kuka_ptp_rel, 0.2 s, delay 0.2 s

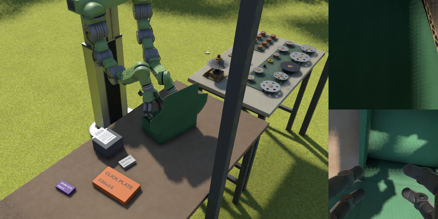R joints 13 13 51 63 53 -132 -52, 641 -305 925, 40 -1 -91, 1 100 0, 53, tips 18 -34 146, 18 35 147, -18 34 146, -18 -35 147. L joints -34 21 33 48 -4 -77 -30, 691 -95 819, 70 1 -72, -2 100 0, 4, tips 18 14 144, 18 -6 149, -18 -13 146, -18 6 149. Torso joints 614. Base. Camera 1477 -1281 2002, -49 60 -63, 77 64 1

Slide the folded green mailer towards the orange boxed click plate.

R: GRIP(53.1)
L: GRIP(0.0)
L: SET_middle({middle_x 0.0, middle_y 1.1, middle_z -1.0})
SET_base({forward 5.5, left -3.8, turn_left 0.00})
